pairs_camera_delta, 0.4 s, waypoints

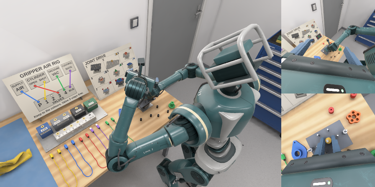R 30 29 1286, -24 23 94, 91 -29 30, 22. L 15 -81 828, 15 -32 93, 94 35 -3, 110. Base. Camera 1818, 2 -70 -71

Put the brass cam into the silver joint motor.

R: position x=+0 y=-4 z=-3 grip=+11 | L: position x=+0 y=+0 z=+0 | base forward=+0 left=+0 turn_left=+0.0
